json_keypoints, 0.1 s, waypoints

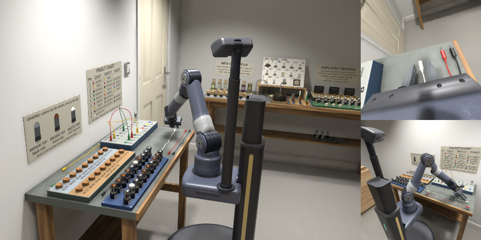R 362 -468 40, 3 -74 -67, -100 -4 1, 29. Base. Camera -168 1675 767, 21 -93 -29, -97 -23 3
{"arm": {"points": [358.9, -379.3, 121.4, 386.5, -466.7, 40.2, 338.0, -468.8, 40.6]}, "base": [0.0, 0.0, 0.000]}

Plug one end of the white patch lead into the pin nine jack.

{"arm": {"points": [358.9, -379.3, 119.4, 382.5, -466.9, 38.3, 342.0, -468.6, 38.6]}, "base": [0.3, -0.3, 0.000]}
